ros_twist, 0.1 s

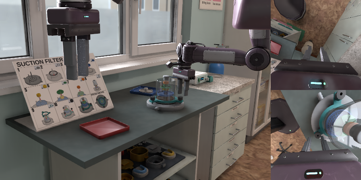R 357 -356 87, 0 0 -100, 81 -59 0, 32. L 400 496 334, 0 0 -100, 0 100 0, 30. Base. Camera 97 959 438, 35 -90 -25, -93 -36 1

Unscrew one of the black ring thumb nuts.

right_twist: {linear: {x: 0.008, y: -0.010, z: -0.009}, angular: {x: 0.00, y: 0.00, z: -1.99}}
right_gripper: {position: 0.033}
left_twist: {linear: {x: 0.000, y: 0.000, z: 0.000}, angular: {x: 0.00, y: 0.00, z: 0.00}}
left_gripper: {position: 0.030}
cmd_vel: {linear: {x: 0.000, y: 0.000}, angular: {z: 0.00}}
